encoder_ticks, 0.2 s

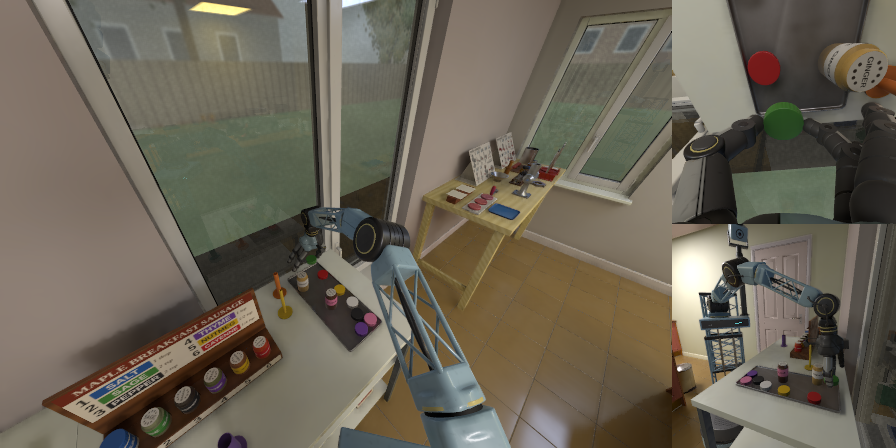R joints -20 68 28 52 -27 58 -89, 853 494 113, 7 11 -99, -67 74 3, 51, tips 0 -39 176, 30 107 170, 0 36 178, -30 107 171. Torso joints 705. Base. Camera 27 219 928, 81 14 -57, 17 -99 0
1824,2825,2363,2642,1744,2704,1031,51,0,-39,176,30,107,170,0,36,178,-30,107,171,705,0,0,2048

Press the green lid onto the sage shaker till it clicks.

1837,2763,2379,2706,1751,2715,1016,36,0,-33,175,30,99,174,0,27,176,-30,100,175,705,0,0,2048
